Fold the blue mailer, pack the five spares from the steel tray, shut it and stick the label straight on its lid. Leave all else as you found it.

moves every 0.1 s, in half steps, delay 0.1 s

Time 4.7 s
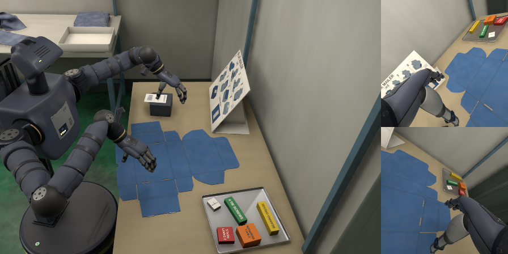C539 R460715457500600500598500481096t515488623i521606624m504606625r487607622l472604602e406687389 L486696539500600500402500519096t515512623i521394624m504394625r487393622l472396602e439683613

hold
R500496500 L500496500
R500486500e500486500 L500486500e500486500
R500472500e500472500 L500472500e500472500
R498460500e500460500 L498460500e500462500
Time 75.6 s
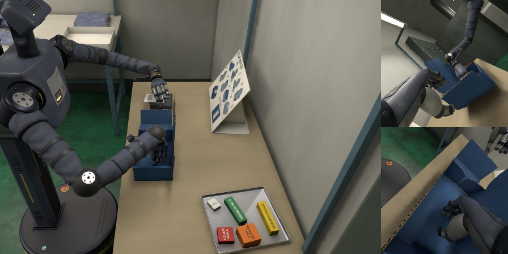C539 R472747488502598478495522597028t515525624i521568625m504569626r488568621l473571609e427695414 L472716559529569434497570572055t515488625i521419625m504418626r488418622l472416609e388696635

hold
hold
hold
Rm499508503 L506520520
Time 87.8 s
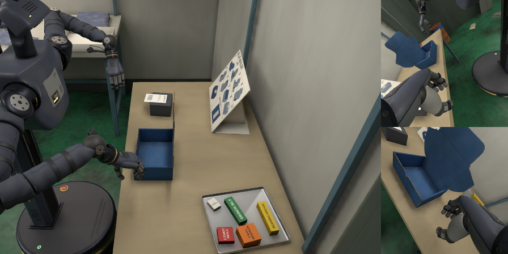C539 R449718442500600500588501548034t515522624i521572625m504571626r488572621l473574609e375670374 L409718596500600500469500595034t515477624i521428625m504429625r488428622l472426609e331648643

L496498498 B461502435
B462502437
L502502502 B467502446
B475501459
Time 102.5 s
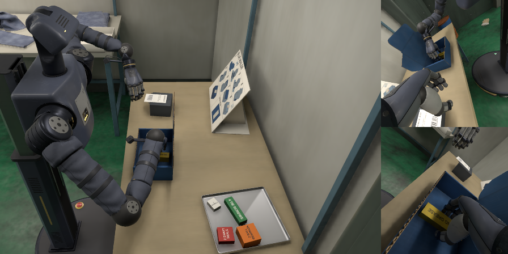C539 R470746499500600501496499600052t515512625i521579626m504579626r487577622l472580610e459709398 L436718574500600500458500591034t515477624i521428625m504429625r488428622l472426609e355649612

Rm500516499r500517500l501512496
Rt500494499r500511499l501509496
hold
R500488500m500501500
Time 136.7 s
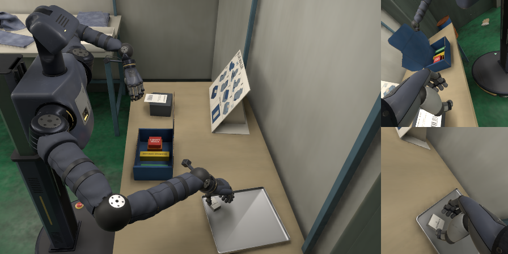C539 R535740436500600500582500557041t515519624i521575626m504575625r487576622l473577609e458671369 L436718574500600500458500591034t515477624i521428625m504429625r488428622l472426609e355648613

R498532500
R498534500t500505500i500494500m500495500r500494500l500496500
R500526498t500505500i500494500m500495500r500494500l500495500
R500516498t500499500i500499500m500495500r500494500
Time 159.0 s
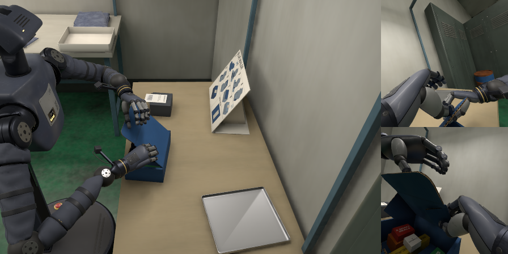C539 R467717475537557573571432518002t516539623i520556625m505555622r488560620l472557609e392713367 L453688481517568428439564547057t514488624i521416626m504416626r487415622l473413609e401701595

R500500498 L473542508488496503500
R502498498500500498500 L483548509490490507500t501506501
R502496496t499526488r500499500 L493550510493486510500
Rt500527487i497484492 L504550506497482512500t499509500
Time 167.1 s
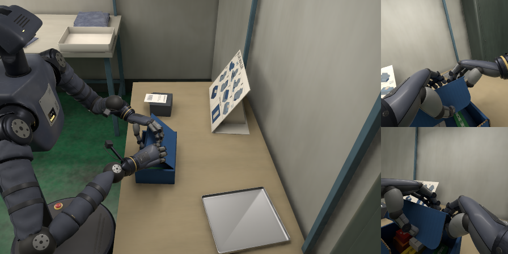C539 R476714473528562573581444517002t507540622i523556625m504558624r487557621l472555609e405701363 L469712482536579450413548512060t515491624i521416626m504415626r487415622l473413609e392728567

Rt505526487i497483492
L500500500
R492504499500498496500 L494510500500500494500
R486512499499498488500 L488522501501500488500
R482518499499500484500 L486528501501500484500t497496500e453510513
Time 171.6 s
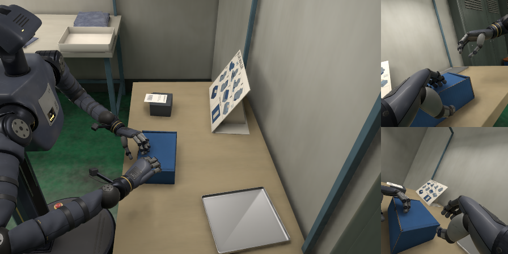C539 R470712446525574563556436552032t516523624i521570625m504570626r487570621l472572609e391677347 L453734488539571441422560520060t515490625i521416626m504415626r488411621l473413609e365726583

Lr500507500
R502502500 Lr500508500
Lr499509500
Lr499510500
R502500502498498500500 L502498498t500493500i500507500m499500500r499502500l500508500
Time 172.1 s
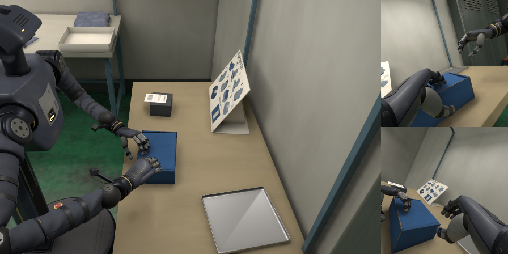C539 R470712446525574563556436553032t516523624i521570625m504570626r487570621l472572609e392676347 L453734488539570441423560520060t515490625i521416626m504415626r488411621l473413609e365726583

R506500504492494499500 L502474498t500489500i500512500r500501500l500513500
R510498503486490501500 L505452512500500502500t499489500i500512500l500512500
R512498503484488501500 L512446539500498496500t500490500r500499500l500505500
R512498505482486501500 L522454569500494492500t500497500i500506500l500505500
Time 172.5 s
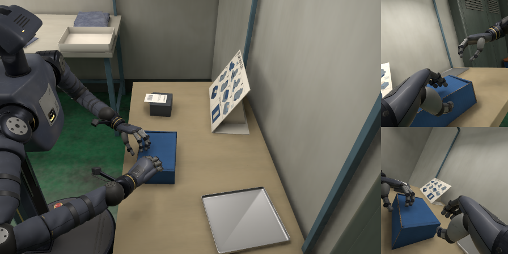C539 R471712446521578559554441560032t516523624i521570625m504570626r487570621l472572609e395673347 L454728489539571441422559520043t515480625i521428626m504415626r488412621l473426609e368724585

R512500507480484501500 L532462596499492488500t500497500
R512500507478482503500 L537466611499490486500t500498499i500502499m500501499r500501500l500499500
R512500507478482503500 L539468617501490484500t501487497i499506498m501505499r500502500
R514500507478484501500 L539470617501490484500t500498500i499500500m500507500r500507500l500501500
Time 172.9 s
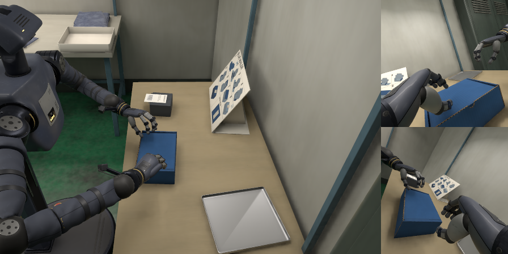C539 R473712447514586548546451574032t516523624i521570625m504570626r487570621l472572609e402669349 L461720510548567444426566515036t515475624i521433625m504416625r487412621l472428609e365714596

R514500507478484501500 L537472617501490486500i500499501m500511501r500512500
R512500507478484501500 L527476620501488486500m500511500r500512500
R512498507478482501500 L510486623501488484500t500499500i500501500m500502500r500513500
R512498507480482503500 L486500621501488484500t501485496i500508498m500501499
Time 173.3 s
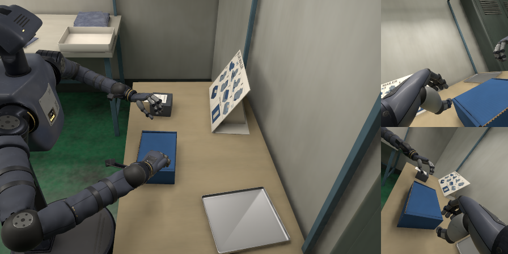C539 R476713448508593535536464586032t516523624i521570625m504570626r487570621l472572609e410667352 L468714536560562449433574511028t515473624i521433625m504428625r487425621l472430609e357703605

R510500507480484503500 L459514616501490484500t500501500i500501500m500502500r500504500
R510500507482486501500 L441526611501490484500t500495498i500502499m500504499r500501500e398502470
R508500506482486501500 L433534606501488486500t499508502i500495501m500505501
R510500507482486501500 L429536604501488488500
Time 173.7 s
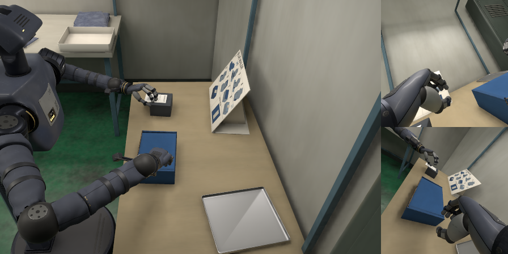C539 R478713449503598520525479595032t516523624i521570625m504570626r487570621l472572609e419665358 L458717564571554455442582506019t515468623i521436625m504430625r487432621l472430609e333700601

R510500507482486501500 L429536604501490486500
R510500507482486501500 L429536604501490486500
R510500507484486501500 L431538604501490488500
R510500507484486501500 L452540589501492490500
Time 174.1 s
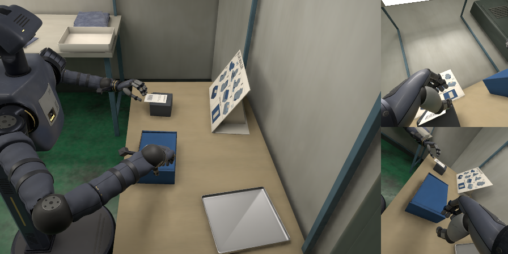C539 R480713450501600509516491598032t516523624i521570625m504570626r487570621l472572609e425664362 L445723583578547460450586503025t515473625i521433625m504432626r487432621l472430609e323700595

R510502505484488501500 L490546558499494492500
R510502505488492499500 L516542527
L515524509
L504506500502500500500
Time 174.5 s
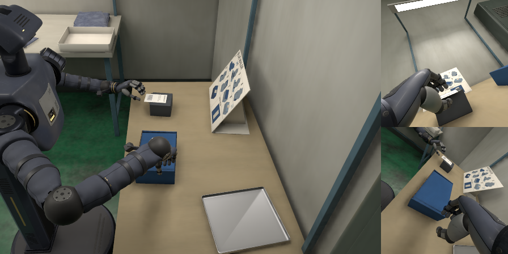C539 R482713450500600500509500600032t516523624i521570625m504570626r487570621l472572609e430662367 L443731594582543462454589501025t515473625i521433625m504433626r487432621l472430609e324704593

hold
L498500498
hold
hold
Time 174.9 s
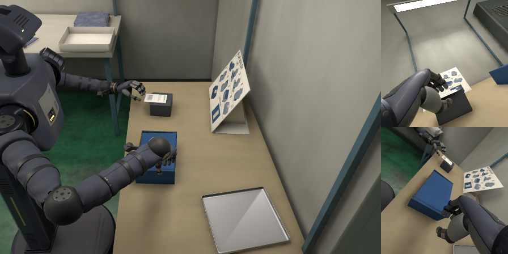C539 R482713450501600500509500600032t516523624i521570625m504570626r487570621l472572609e430662367 L443731594582543462454589502025t515473625i521433625m504433626r487432621l472430609e324705593

L502502500
hold
hold
hold
L514502499
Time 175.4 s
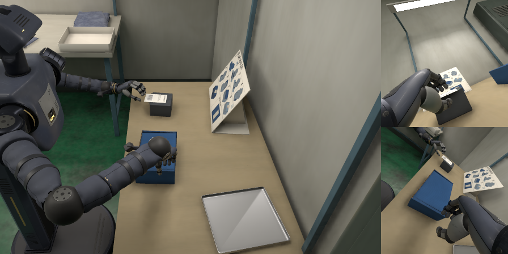C539 R482713450501600500509500600032t516523624i521570625m504570626r487570621l472572609e430662367 L443731594582543462454589502025t515473625i521433625m504433626r487432621l472430609e325705593

L528504500500500502500
L536504500
L534504500
L520502499
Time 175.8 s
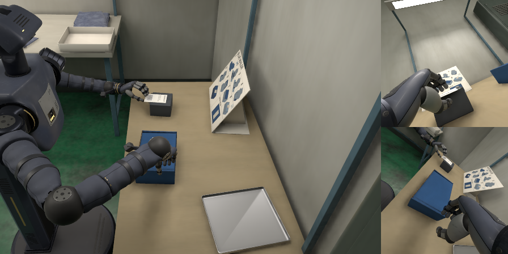C539 R482713450501600500509500600032t516523624i521570625m504570626r487570621l472572609e430662367 L448732594581544462453588502025t515473625i521433625m504433626r487432621l472430609e329706594

hold
hold
hold
hold
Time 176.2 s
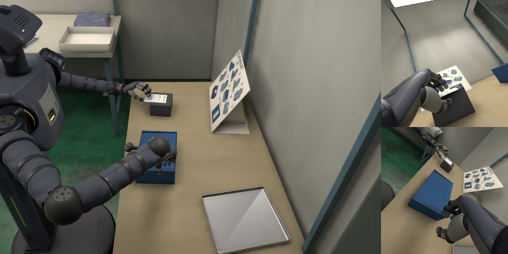C539 R482713450501600500509500600032t516523624i521570625m504570626r487570621l472572609e430662367 L451732594581544462453588502025t515473625i521433625m504433626r487432621l472430609e331707595

hold
hold
L500498500
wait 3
Lt500494500i500505500m500506500r500504500l500505500
hold
Lt500494500i500506500m500506499r500504500l500505500
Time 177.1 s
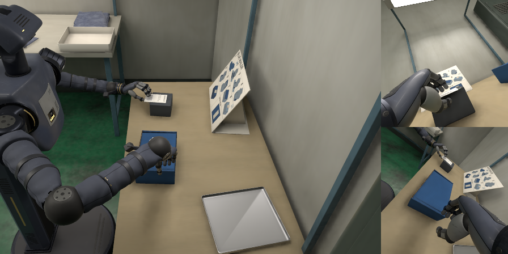C539 R482713450501600500509500600032t516523624i521570625m504570626r487570621l472572609e430662367 L451732594581544462453588502020t515470625i521435626m504436626r487434621l472433609e331707595

Lt500495500i500505500m500506499r500504500l500505500
Lt500495500i500506500m500506500r500504500l500505500
Lt500495500i500506500m500505500r500504500l500505500
Lt500495500i500506500m500505500r500504500l500505500
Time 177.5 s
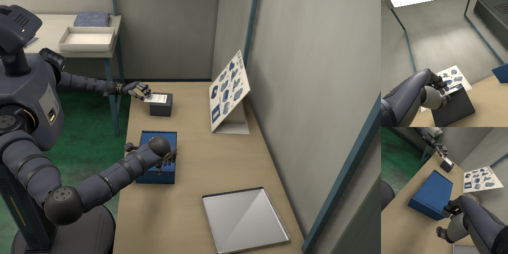C539 R482713450501600500509500600032t516523624i521570625m504570626r487570621l472572609e430662367 L451732594581544462453588502006t515464625i521442626m504443626r487439621l472439609e331707595

Lt500494500i500506500m500501500r500504500l500505500
Lt501497499i500502499m500502499r500510500l500507500
R500500500 Lt501493497i500502498m500503498
Lt501489495i500504497m500505497r500502499
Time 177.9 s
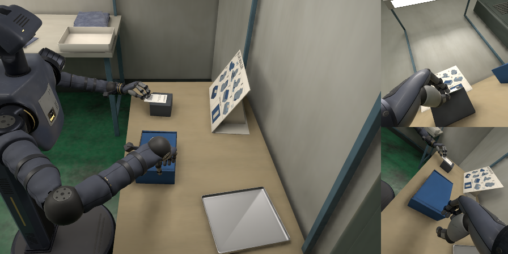C539 R482713450501600500509500600032t516523624i521570625m504570626r487570621l472572609e430662367 L451732594582544462453588502001t515462625i521447625m504444626r487444623l472447609e331707595

Lm500503498r501504498
L500498500t501489496i499504499m501504499
L496486500t501490497r501503499
L494470500
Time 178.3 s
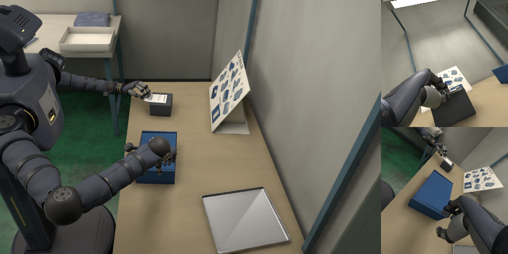C539 R482713450501600500509500600032t516523624i521570625m504570626r487570621l472572609e430662367 L451731594582544462453588502000t515459624i521448625m504446625r487445622l472448609e331707595

L494456500i500505498l501501500
L492442500
L490432499
L497430488
